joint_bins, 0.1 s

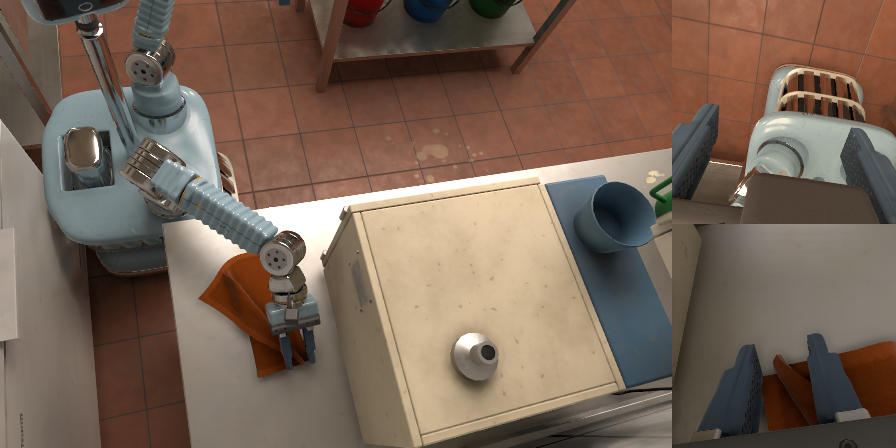R joints 41 -7 -3 81 -58 54 -124, 279 -736 914, 3 -82 -57, -100 -4 0, 35. L joints -23 12 2 62 -20 114 18, 424 202 934, 0 0 -100, 0 -100 0, 94. Torso joints 235. Camera 140 -842 1971, 24 32 -91, 96 -23 17

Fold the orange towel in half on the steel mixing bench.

128 128 128 125 129 130 126 96 128 128 128 128 128 128 128 255 128
